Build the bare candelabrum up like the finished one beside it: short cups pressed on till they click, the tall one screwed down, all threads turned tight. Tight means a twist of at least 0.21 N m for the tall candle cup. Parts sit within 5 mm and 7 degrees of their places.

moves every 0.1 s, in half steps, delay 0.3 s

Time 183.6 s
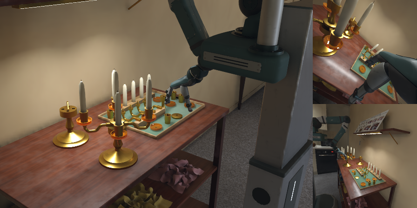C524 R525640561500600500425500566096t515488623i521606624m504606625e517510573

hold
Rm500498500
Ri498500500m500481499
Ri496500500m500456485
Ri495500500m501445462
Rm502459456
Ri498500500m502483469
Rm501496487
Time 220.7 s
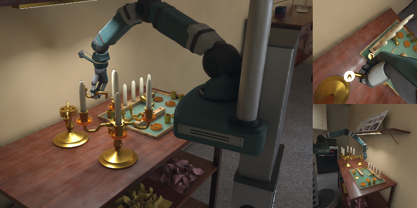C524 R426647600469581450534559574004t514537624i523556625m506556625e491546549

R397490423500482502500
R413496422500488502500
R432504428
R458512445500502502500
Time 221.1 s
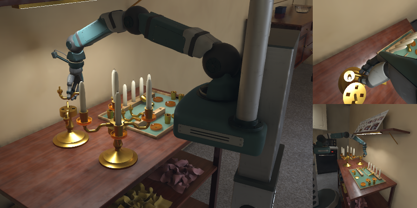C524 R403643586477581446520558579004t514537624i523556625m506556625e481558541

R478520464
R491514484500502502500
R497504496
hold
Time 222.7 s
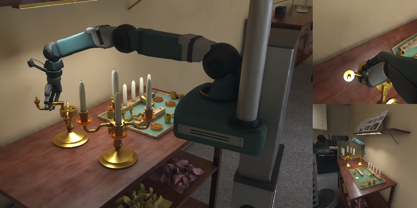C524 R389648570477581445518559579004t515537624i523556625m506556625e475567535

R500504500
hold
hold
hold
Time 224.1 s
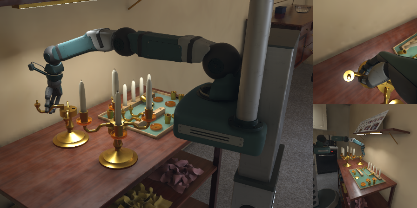C524 R389652570477581445519559579004t515537624i523556625m506555625e475570535

R500504500t500499500i500501500m500501500
Rt500497500i499503500m500503500
Rt500495500i500505500m500505500
Rt500494500i500506500m500507500
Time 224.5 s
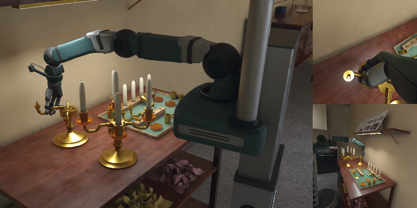C524 R389653570477581445519559579006t515536624i524557626m506556625e475571535

Rt500496500m500506500
Ri500502500
Rt501500500m501500500
R502498502m500499500
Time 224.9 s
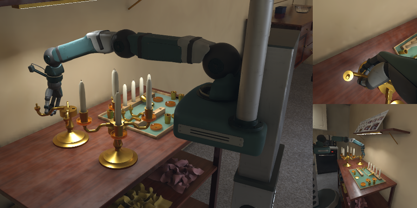C524 R389653570477581445519559579019t514530624i524563626m506564625e475571535

R506486509
R508472519500502500500
R513464524500504500500
R520464529500506498500
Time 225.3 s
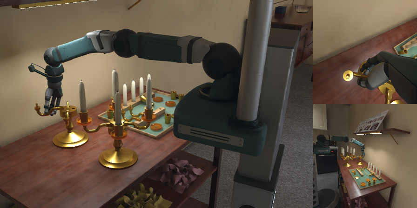C524 R389653571477581445519559579019t515530624i524564626m506564625e475571535

R545466540500510498500
R572474553500514498500t500501500i500499500m500499500
R594486562500516498500t500505499i500496499m500498499
R605500566498518498500t500503500i500497500m500497500
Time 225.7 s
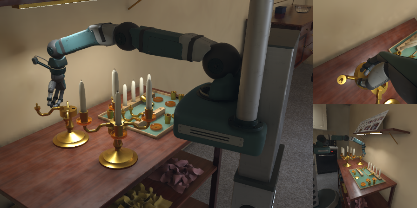C524 R393646576475581446522559578019t515530624i524564626m506564625e477565537

R609510565498520498500t500506498i500496499m500497499
R611514563497522496500t500500501i500500501m500498500
R611520563497522496500t500505499i499497499m500498499
R611524563498522498500t500497501i500501500m500501501
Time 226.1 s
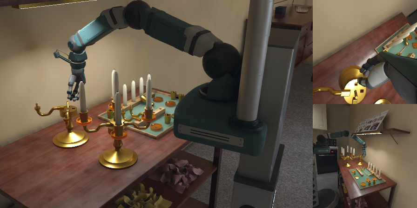C524 R416644591468580450534559573012t515534624i524560625m506561625e488545545

R609526562498522498500t500498501m500500501
R608528560498522498500t500497501
R608532560498522498500
R610536557498522498500
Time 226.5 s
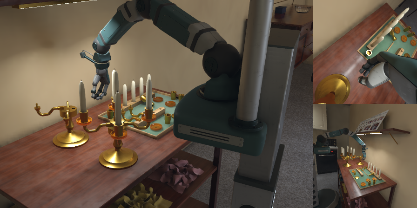C524 R439649604462580454546560566012t515534624i524560625m506561625e498540552

R607540556498522498500
R605544556498524498500
R605550554498524498500
R598556551498522498500
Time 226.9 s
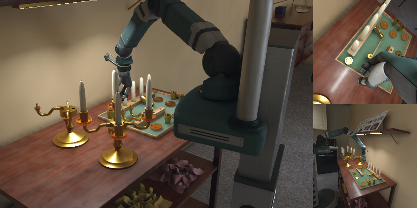C524 R462656616456580460557560556013t515533624i524561625m506561625e508541561

R577560537498516498500
R550560523500510500500
R517552505500504500500
R494538493500498500500
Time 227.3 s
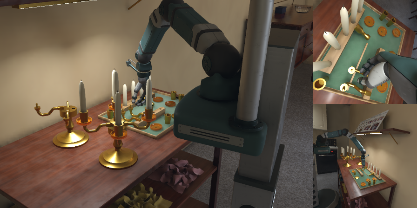C524 R482668627451580465566560545013t515533624i524561625m506560625e518549569

R490522492
R495508497
hold
hold
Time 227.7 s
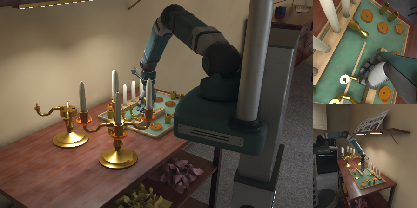C524 R484677627451580466566560545013t515533624i524561625m506560625e518555571

R494508493500502500500
R489518488500504500500
R489520488
R490516492
R491514494500498500500
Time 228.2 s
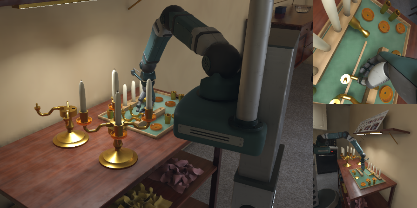C524 R483677626450580466566560545013t515533624i524561625m506560625e517555571

R491512496
R495508497
hold
Rt500506500i500496500m500495500
